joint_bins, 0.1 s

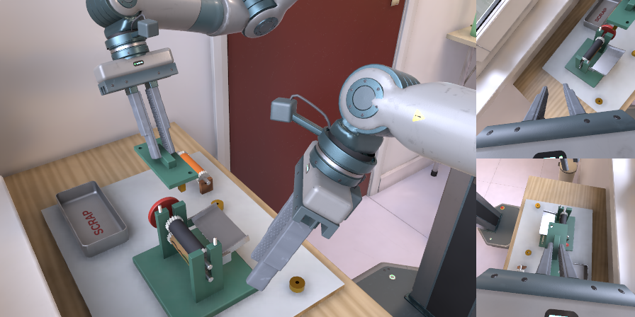R joints 32 31 -18 86 66 -100 108, 616 -270 981, -2 48 -88, 100 4 0, 15. L joints 60 28 -88 108 35 -72 42, 618 41 975, 45 -18 -87, -64 -75 -18, 40. Torso joints 918. Base. Camera 853 365 1428, -43 -69 -58, -84 53 -1

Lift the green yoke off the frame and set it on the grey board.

126 131 130 123 129 130 121 0 131 121 127 119 139 133 113 79 128 128 128 128
